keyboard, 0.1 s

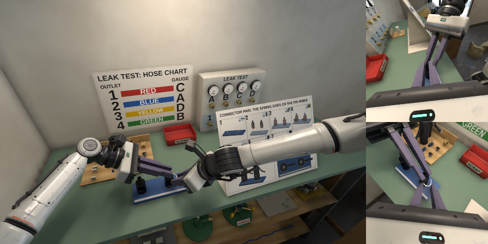R -19 511 386, -50 78 38, 60 0 80, 24. L -52 475 391, 85 51 14, 16 0 -99, 12. Base. Camera 557, 0 56 83, 100 0 0

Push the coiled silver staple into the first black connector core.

R> s1 e2 x6 L> x4
